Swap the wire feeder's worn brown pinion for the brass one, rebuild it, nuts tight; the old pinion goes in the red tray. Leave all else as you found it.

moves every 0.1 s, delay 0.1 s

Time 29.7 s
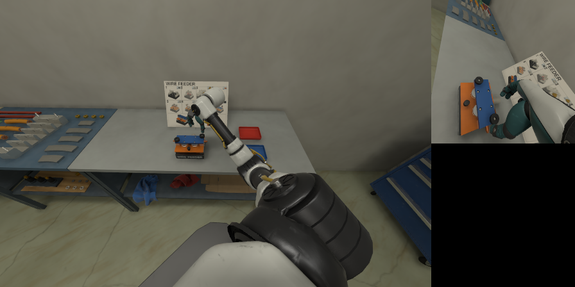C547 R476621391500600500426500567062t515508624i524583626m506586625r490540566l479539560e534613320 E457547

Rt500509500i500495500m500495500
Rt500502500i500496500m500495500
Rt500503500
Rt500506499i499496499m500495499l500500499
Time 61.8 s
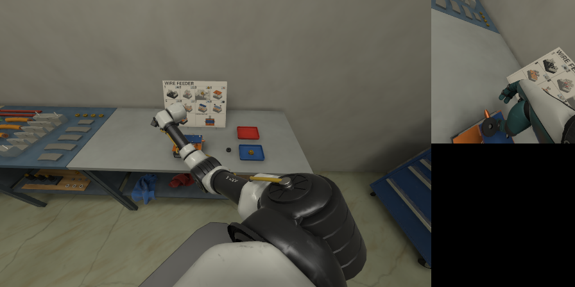C547 R439640400500600500441500581036t510523623i524574626m506574625r490540566l479539560e493607313 E457547

R496499482t508497501
R503500482t506494502
R509500486t503491502
R513500491t500489502
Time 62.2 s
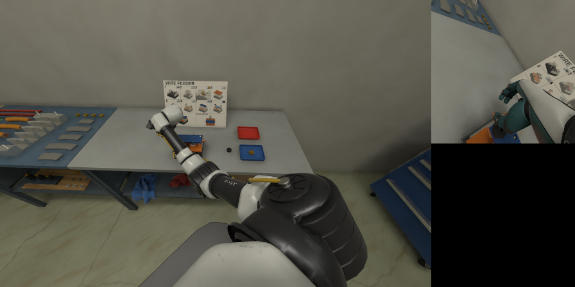C547 R437640395500600500441499581031t519529623i524574626m506574625r490540566l479539560e493610310 E457547

R515500497t496489501
R515500503t494490501
R513500509t491492501
R509500513t489497500
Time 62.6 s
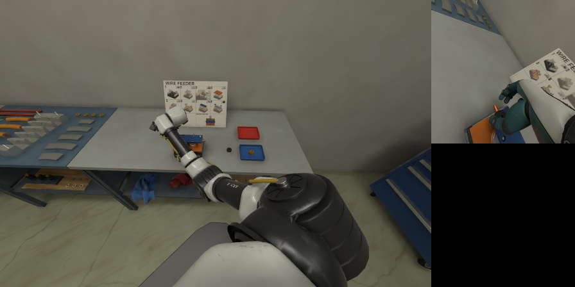C547 R441640394499600500442500581043t524517625i524574626m506574625r490540566l479539560e496613309 E457547

R502498514t489503499
R495498512t492508499
R489497508t496510499
R485497502t500510499
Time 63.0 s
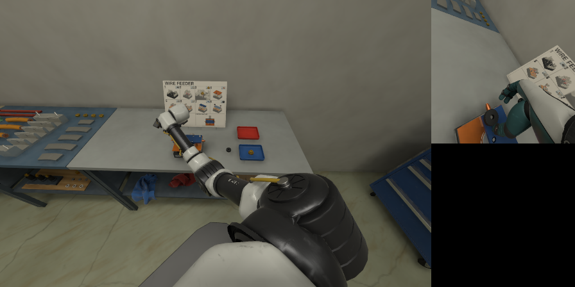C547 R442641399500600500441500581049t511511624i524574626m506574625r490540566l479539560e496610313 E457547

R485497496t503508500
R487497490t506507500
R490498486t509504501
R496500483t510499501
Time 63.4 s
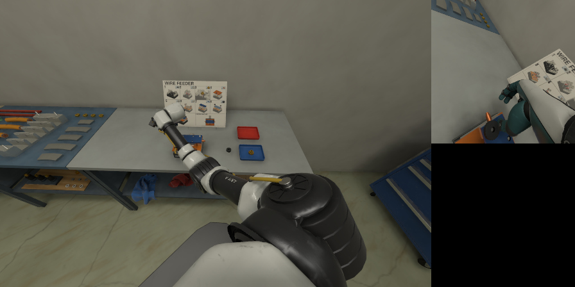C547 R437640399500600500441500581035t507524623i524574626m506574625r490540566l479539560e492608312 E457547

R502501482t510494502
R509501484t507490502
R514501490t503488502
R517501497t499487501
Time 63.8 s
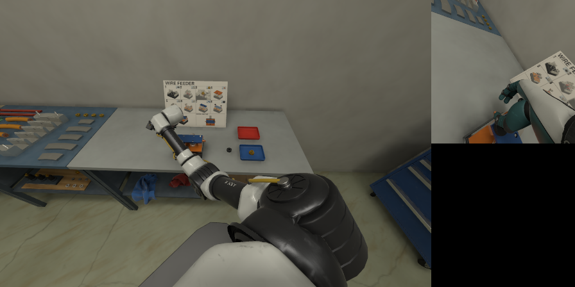C547 R437640394499600500441499581031t520528623i524574626m506574625r490540566l479539560e493611309 E457547

R516501503t496488501
R514500508t492491501
R509500512t491496500
R502499514t490502500
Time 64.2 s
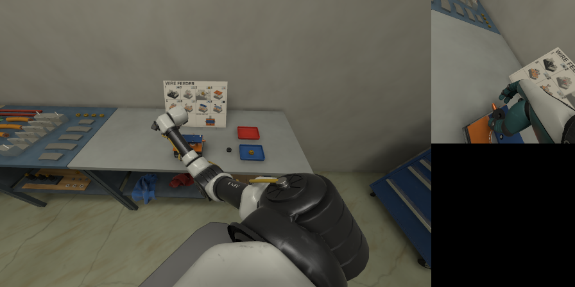C547 R442640395499600500442500581048t523512625i524574626m506574625r490540566l479539560e497613310 E457547

R495498512t491507499
R490497509t494511499
R486498503t498513499
R484497497t502513500
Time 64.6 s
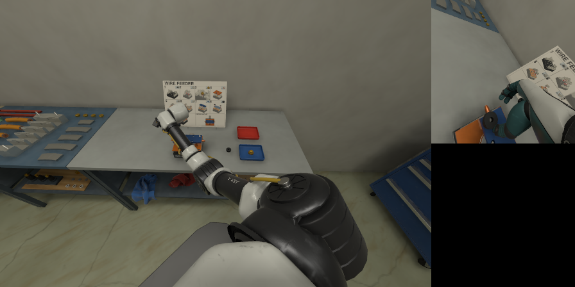C547 R441640400500600500441500581050t509510624i524574626m506574625r490540566l479539560e495609313 E457547

R486497491t506511500
R490498486t510507500
R496500482t511501501
R502501481t510496501
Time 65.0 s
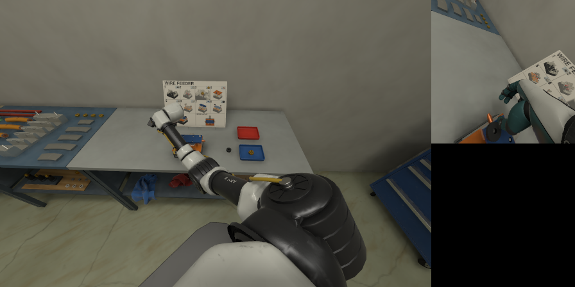C547 R436639398500600500441499581032t508528623i524574626m506574625r490540566l479539560e492608312 E457547

R509501485t507491502
R514501490t503488502
R516501496t499487502
R516501503t495487502
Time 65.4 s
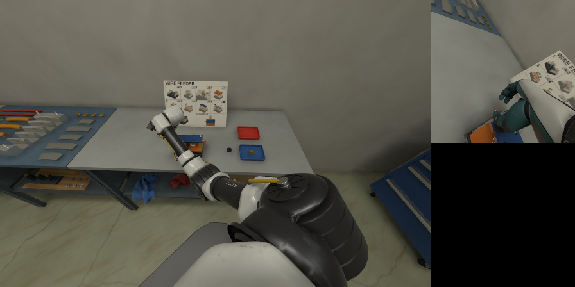C547 R438639393499600500441499581032t522528623i524574626m506574625r490540566l479539560e494612309 E457547

R514500508t492490501
R510500513t491494501
R504499515t489501500
R496499513t490507499
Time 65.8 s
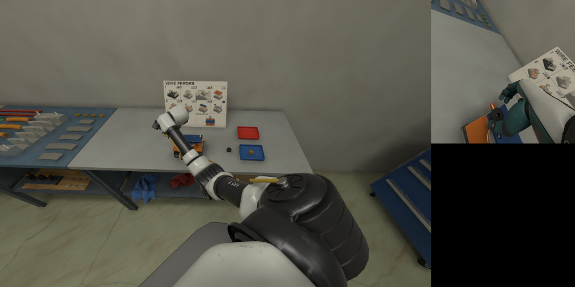C547 R443640396500600500442500581051t521509625i524574626m506574625r490540566l479539560e497612311 E457547

R490498508t492511499
R485498503t497513499
R484497497t502512499
R486497491t506511500
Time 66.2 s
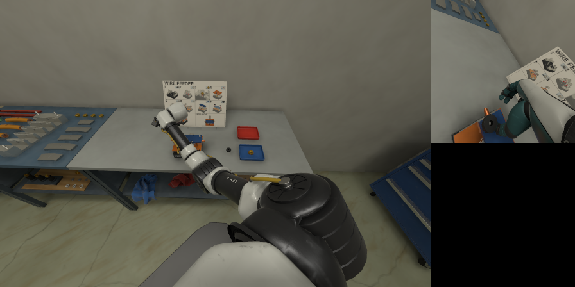C547 R440640400500600500441500581046t507513624i524574626m506574625r490540566l479539560e494608313 E457547

R490498486t510507500
R496500482t511501501
R502501482t510495502
R509501484t507491502
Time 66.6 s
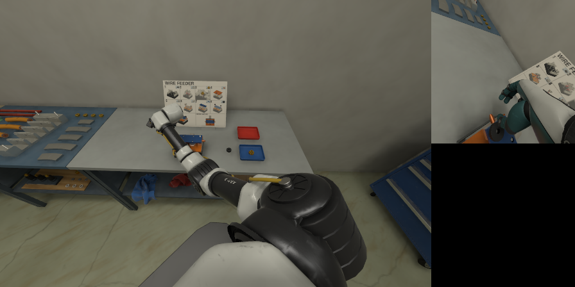C547 R436639396499600501441499581029t512530622i524574626m506574625r490540566l479539560e492609311 E457547

R514501490t503488502
R517501496t499487502
R515501500t496487502
Rt492490501
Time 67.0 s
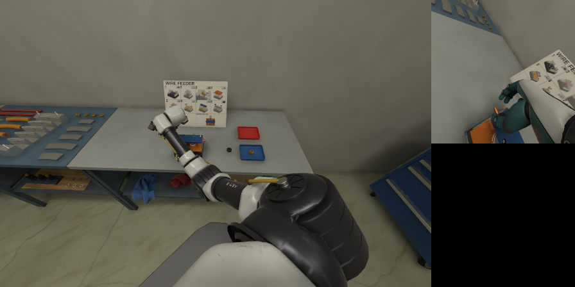C547 R440639393499600500441499581036t524524624i524574626m506574625r490540566l479539560e495613309 E457547

Rt491494500
Rt490499499
Rt491502499
R501498499t493505499
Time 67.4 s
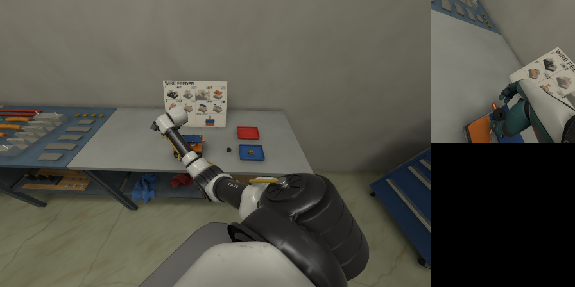C547 R441640393499600500442500581048t518512625i524574626m506574625r490540566l479539560e496613309 E457547

Rt496506500
R500498499t499507500
R503498504t500507500
R505498509t501508500
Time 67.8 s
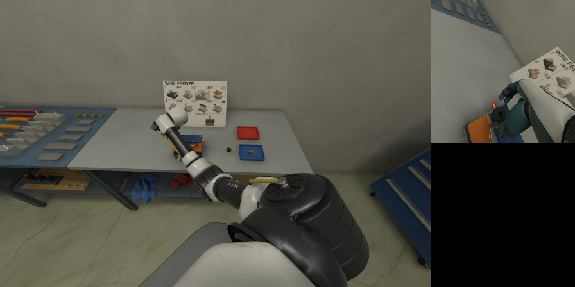C547 R442640394500600500441500581046t512514625i524574626m506574625r490540566l479539560e496613309 E457547

R503498512t501509499
R498497512t501510499
R492498510t503508499
R488498506t505505500
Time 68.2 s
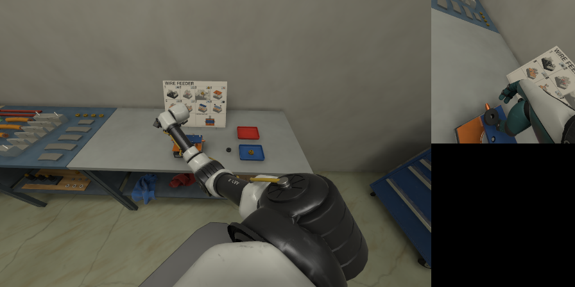C547 R442640399500600500441500581038t511521624i524574626m506574625r490540566l479539560e496611312 E457547

R487498500t505502500
R487497495t504499500
R489498490t504497501
R492499487t504494501
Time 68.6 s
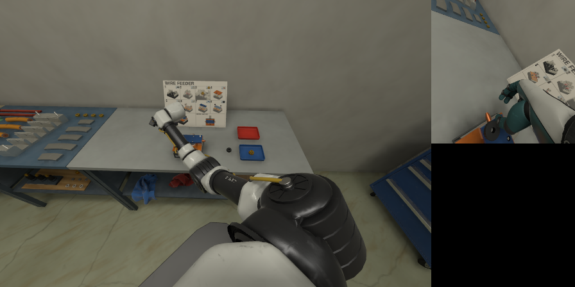C547 R437639399500600500441500581032t514527623i524574626m506574625r490540566l479539560e493607313 E457547

R498500485t502492501
R503500485t500491501
R509499488t498490501
R512499491t497492501
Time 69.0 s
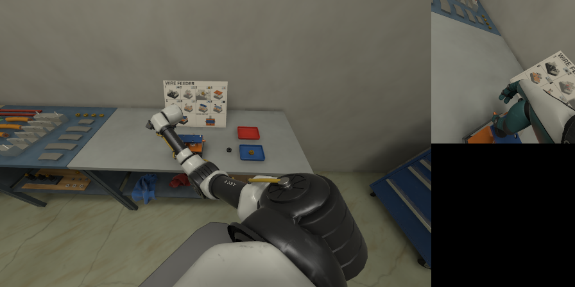C547 R437639394499600500441500581037t520522624i524574626m506574625r490540566l479539560e492610310 E457547

R514499496t495494501
R514499499t494498500
R513498496t495502500
R510497490t496504499
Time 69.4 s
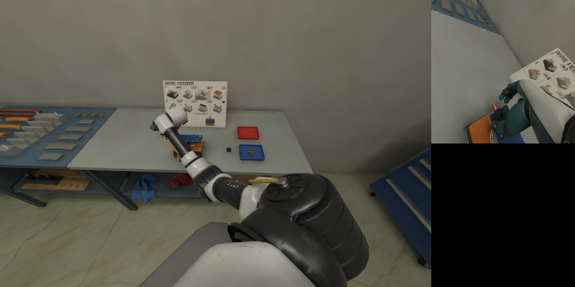C547 R442640393500600500442500581046t515513625i524574626m506574625r490540566l479539560e496613309 E457547

R506497491t499505500
Rt501504500
hold
hold
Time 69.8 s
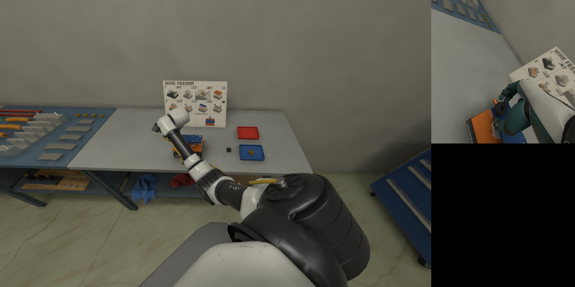C547 R444639391500600500441500581041t514519625i524574626m506574625r490540566l479539560e498616307 E457547

hold
Rt501513500i500487500m500489501
hold
Rt500511500i500491500m500489500
Rt500504498i500499499m500500499
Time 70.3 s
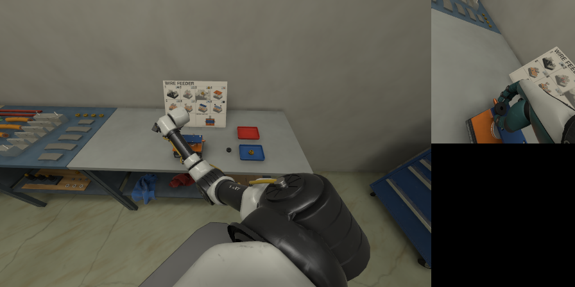C547 R444639391500600500441500581024t515526625i524565626m506566626r490540566l479539560e498616307 E457547

Rt501510497i499497498m500499498r500500497l500500498
Rt502515495i499494497m500497497l501500497
R500496498500496500500t502514496r500500497
R499494499500488500500t502515496i499492498m500494498r500500497l501501497
R499492499500483500500r500500497
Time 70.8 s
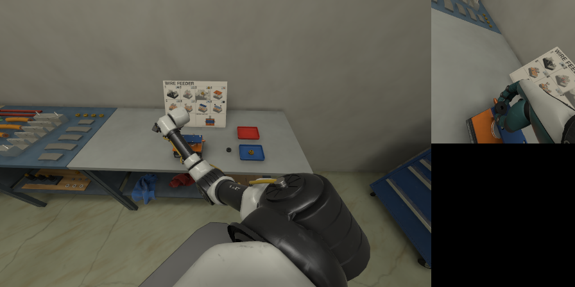C547 R444639390500600500440500580022t515528624i524565625m506565625r490540563l479539557e498616307 E457547

R500491499500481500500r500500497l500500498
R500492499501485500500r500500497l500500498
R500496499500492500500
Rr500501498l500501498
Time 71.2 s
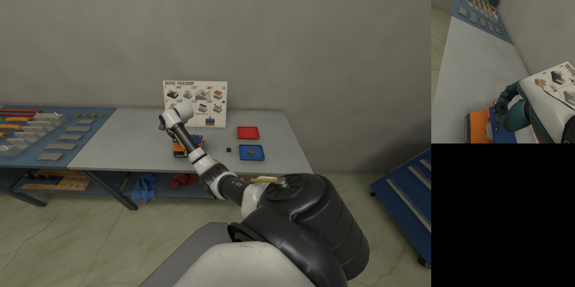C547 R444637391500600500423500563022t515528624i524565625m506565625r490540559l479540554e501614311 E457547

hold
hold
R502494498r499501499l500501499
R505490498500502500500
